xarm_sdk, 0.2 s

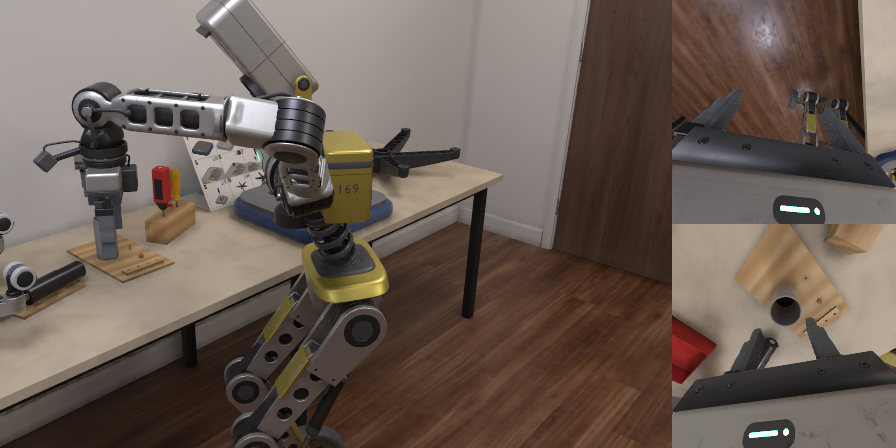R 504 -474 867, 0 0 -100, -100 -8 0, 59. L 388 382 1086, 0 0 -100, 0 -100 0, 110. Base. Camera 270 1444 1528, -21 -90 -38, -98 21 2
right.set_servo_cartesian([504.5, -474.1, 866.6, 179.8, -0.2, -85.4])
right.set_gripper_position(455)
left.set_servo_cartesian([388.1, 382.2, 1086.2, -180.0, -0.1, 0.1])
left.set_gripper_position(850)
base.move(0.0, 0.0, 0.0)

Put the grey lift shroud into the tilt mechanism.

right.set_servo_cartesian([502.7, -475.1, 831.8, 180.1, -0.1, -86.5])
right.set_gripper_position(638)
base.move(-0.1, 0.0, 0.0)
